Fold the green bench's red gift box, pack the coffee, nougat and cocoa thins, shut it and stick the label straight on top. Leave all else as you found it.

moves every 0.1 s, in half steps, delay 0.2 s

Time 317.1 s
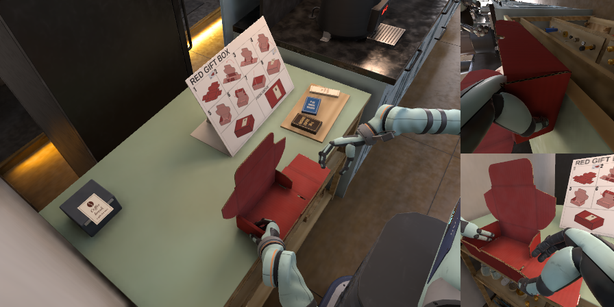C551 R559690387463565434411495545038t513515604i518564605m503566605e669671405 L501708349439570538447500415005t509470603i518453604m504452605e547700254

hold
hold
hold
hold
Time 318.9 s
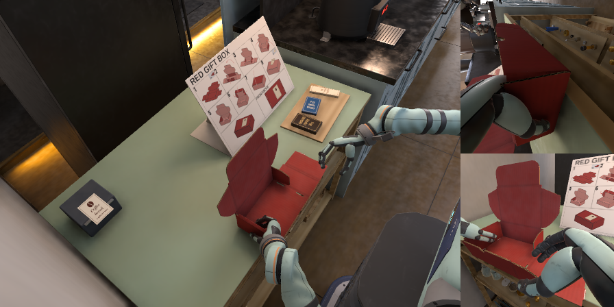C551 R558690387463564433411495545040t513513604i518565605m503565605e669672404 L502708350439570537449500414017t508476604i518446605m503446605e547700255

Lt502501500m500499500
hold
Li500502500m500501500
Lt500499500i500505500
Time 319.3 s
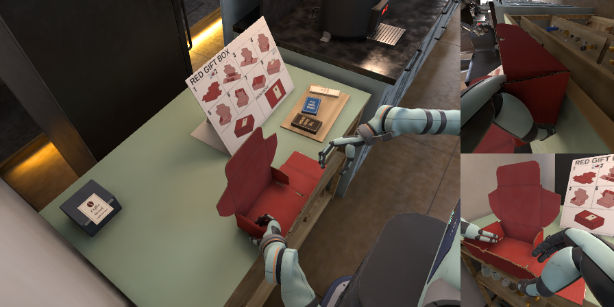C551 R558690387463564433411495545040t513513604i518565605m503565605e669672404 L502708350439570537448500414034t513483604i518434605m503438605e547700255

Lm500502500
Li500504500
Lt500499500i500501500
Lt501493499i500504499m500502499
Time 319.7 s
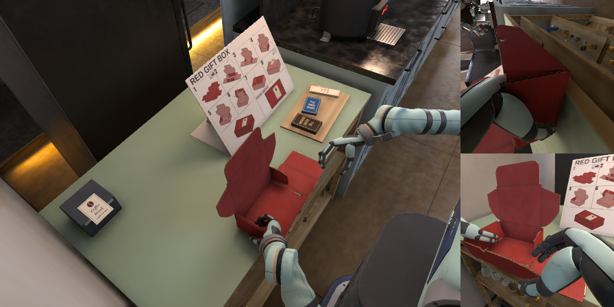C551 R558690387463564433411495545040t513513604i518565605m503565605e669672404 L502708350439570537448500414031t513482604i518437605m503439605e547700255

Lt501488498i500507499m500504499
hold
L500498497t500494499
Lt500497500m500502500
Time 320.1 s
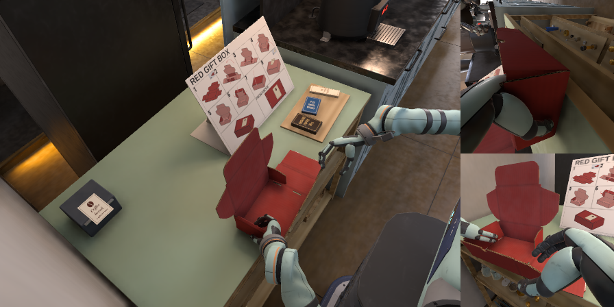C551 R558690387463564433411495545040t513513604i518565605m503565605e669672404 L502708350439570537449500414024t513477604i518439605m503441605e547700255

Lt500499500i500502500m500501500
R497496497503500497500t500497500i500503500m500503500
R479488487514502486500t500492500i500509500m500509500 Lt501492498i499506499m500503500
R457482476526506476500t500487500i500514500m500514500 Lt502485495i499511497m500505498
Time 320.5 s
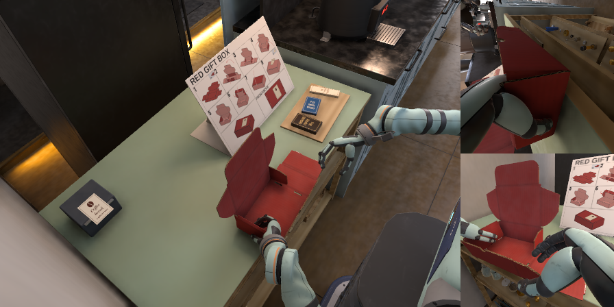C551 R558690387463565433411495545040t513513604i518565605m503565605e669672404 L502708350439570537449500414021t513476604i518441605m503443605e547700255

R444482476533508470500t500484500i500517500m500517500
R442484478534508469500t500484499i500515499m500517500 Lm500506499
R439496480537510469500t500488499 Lt501489497i500507498m500504499
R438508481538510471500i500505499e354504515 Lt501492498i500506499
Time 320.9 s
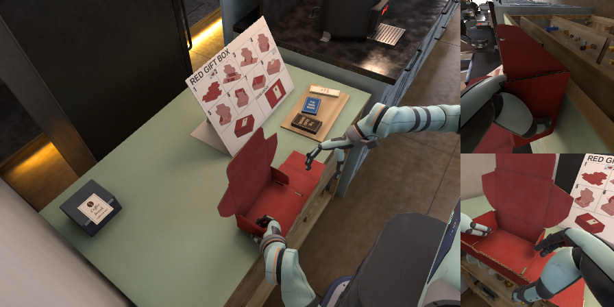C551 R549688384474582449412503548071t513499605i518582606m503581606e653673412 L502708350439570537449500414015t513473603i517444604m503445604e547700255

R436512483537510472500 Lt501494498i500504499m500503499
R440512484535510473500 Lt501496499i500503500m500502500
R465506490523506484500 Lt501498500i500501500m500501500
R491500495509502495500 Lt501499500
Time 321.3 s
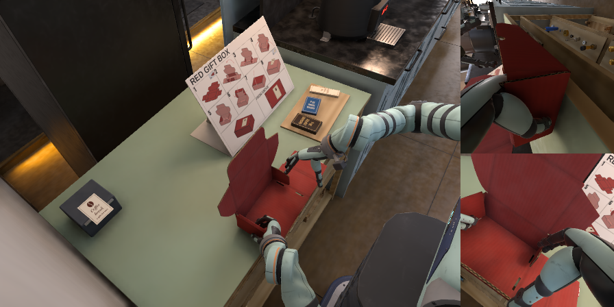C551 R535691381491596475418507556081t513490603i518590604m503590606e622672417 L502708350439570537448500414015t513473603i518444605m503445605e547701255

Lt501500500i499500500m500501500
Lt501500500m501500500
Lt501500500i500499500
Lt500501500
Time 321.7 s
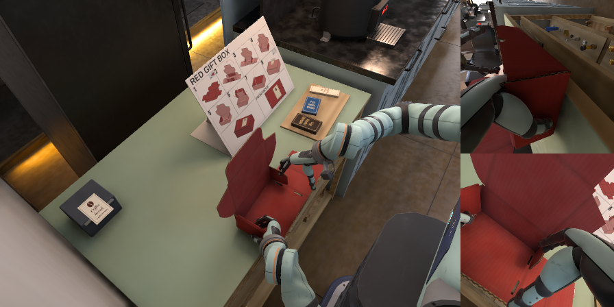C551 R533692380495598482419507558081t513490603i518590604m503590606e612671415 L502708350439570537449500414018t513475604i517443605m503445605e547701255

R503500500
R504504502 Lt500498500i500501500m499501500
R505506503 Lt501495499i500503499m499502499
R507506502 Lt501492498i500504499
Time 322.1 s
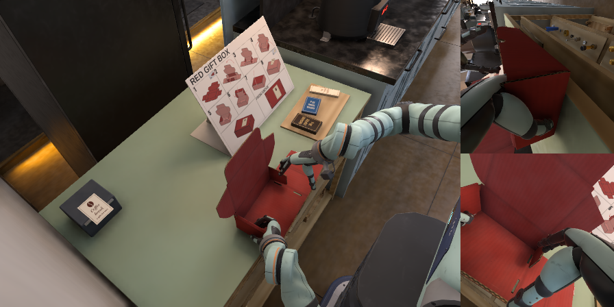C551 R533692381495598482419507558081t513489603i518590604m503590606e612672415 L502708350439570537448500414021t513477604i518442605m504444605e547701255

R505506503 Lt501494498
R501504502
R500502500 Lm500502500
R500504500 Lt501495499
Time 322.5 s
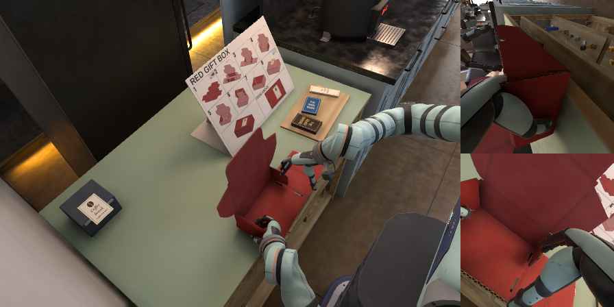C551 R534694381495598482419507558081t513489603i518590604m503590606e614672415 L502708350439570537449500414017t513474604i518443605m503445605e547701255

R502506499
R506506495501500502500m500499500 Lt500495499
R511510491504500505500m500499500 Lt500496499
R511512491505500506500 Lt499498500i500501500
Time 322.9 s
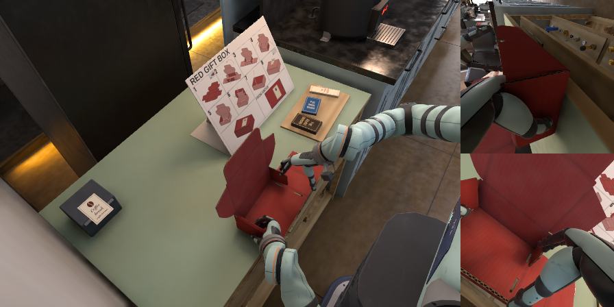C551 R534695382495598483419506558081t513489603i518590604m503591605e615673415 L502708350439570537449500414017t514475604i518444605m503446605e547700255

R509510492506500508500 Lt499499500i500500501m500501499
R506508495506500511500 Lt499500500i500499500
R505504496504500507500 Li500499500m501500500
R503502497503500503500 Lt499500500
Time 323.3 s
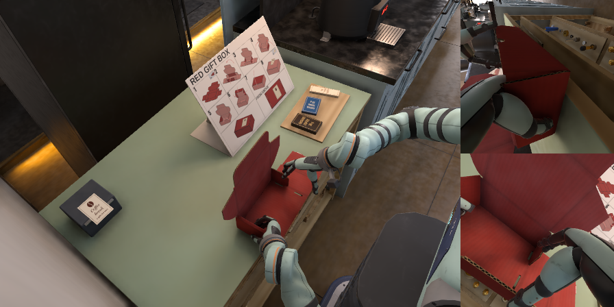C551 R535697381489599487419498559081t513489603i518590604m504590605e618675414 L502708350439570537449500414018t513475604i518443605m503446605e547701255

R500500497
Lt500499500
Rm500499501 Li500501500
hold
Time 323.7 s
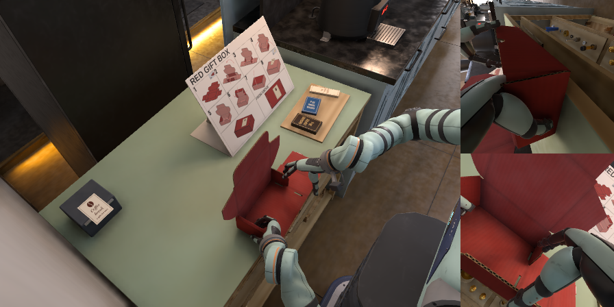C551 R535698380486598489419495559081t513489603i518590604m504590605e620676413 L502708350439570537448500414020t513476604i518442605m504445605e547701255

Rt500507501i500495501m500494500
R498500501m500495500
R496500501t500505501i500495501m500495500
R496498501t500506501i500497501m500499500 Lt501500500
Rt500511502i500493502m500497501 Li500499500
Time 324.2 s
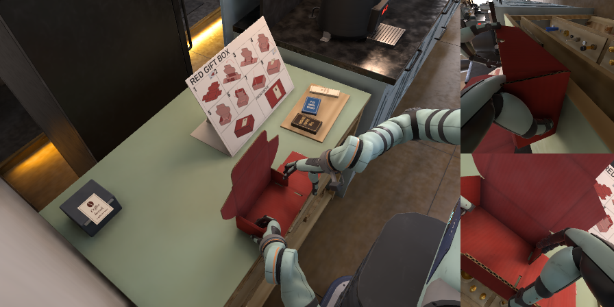C551 R535698381486598489419495559079t513494604i518585605m504586605e620676413 L502708350439570537448500414019t513476604i518443605m504445605e547701255

R498498501t500514502i500492502m500497501 Lt500499500m499500500
Rt500498500i500500499m500499500 Li500501500
Rt500493499 Lt500496499
R499498498t501490498 Lt500494499m500501500
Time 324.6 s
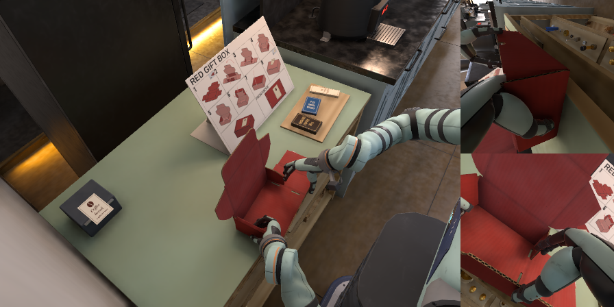C551 R535698381486598489419495559066t512502606i518579607m504582606e619676413 L502708350439570537449500414022t514478605i518442605m504445605e547701255

Rt501495499 Lt500496499
Rt500499500i500501500 Li500501500
Rt500501500
Re504514486 Lt500498500i500499500
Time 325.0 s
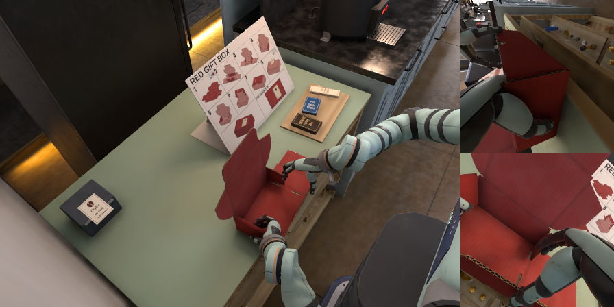C551 R534698381486598489419495559075t513495604i518582605m504583605e619676413 L502708350439570537449500414020t513477604i518442605m503445605e547701255

Re509540461
Re511556441 Lt500499500
Re509558430 Li500501500m500499500
Re506544441
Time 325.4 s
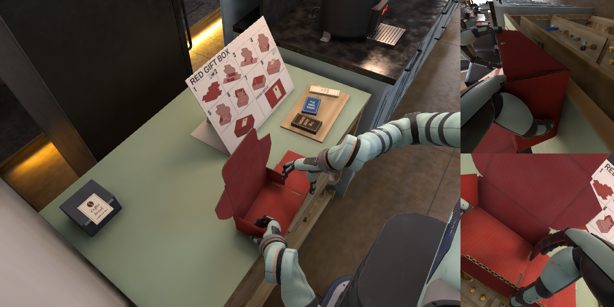C551 R534698381486598489419495558075t513496604i518582605m504583605e620680409 L502708350439570537449500414021t513477605i518441605m503445605e547700255

hold
Lm500501500
hold
hold
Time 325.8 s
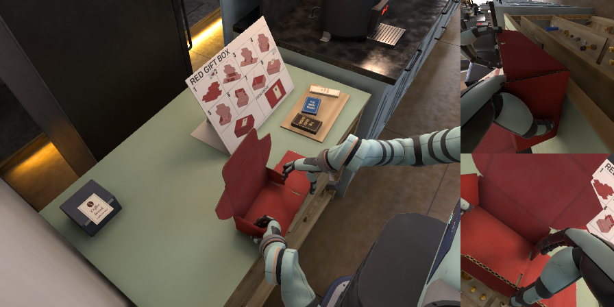C551 R534698381486598489419496558074t513496604i518582605m504583605e621689398 L502708350439570537449500414022t513478605i518441605m503444605e547700255

R513480503t500504500i500497500m500497500
R523464509498500501500t500510500i500491500m500491500
R520460525492496509500t500513500i500488500m500488500
R513466541487490519500t500512500i500488500m500488500
